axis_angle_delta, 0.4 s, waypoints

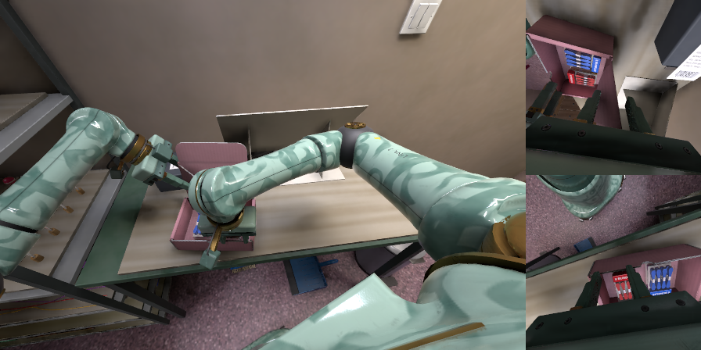R 365 -67 88, 7 -4 -100, 44 90 0, 44. L 553 -12 151, -15 -57 -81, 92 -37 9, 45. Base. Head -27 47. Camera 148 -36 541, 61 -31 -73, -45 -89 0

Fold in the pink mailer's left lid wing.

right position: 0.0 0.0 -0.8; rotation: 0.02 0.85 0.53 0.4; gripper: 4.4
left position: -1.3 3.4 -0.3; rotation: 0.74 0.47 -0.49 6.6; gripper: 4.4
base: 0.0 0.0 0.0
head: 0.1 0.0
